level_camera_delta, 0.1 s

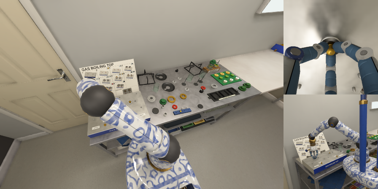R -303 640 399, 0 100 -1, 15 1 99, 9, tips 0 -13 146, 11 6 146, -10 6 146. Base. Camera 1595, 0 77 64, 100 0 0

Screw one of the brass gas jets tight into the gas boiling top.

R500499499500545499491t500516492i480488487m519489487 B500500500
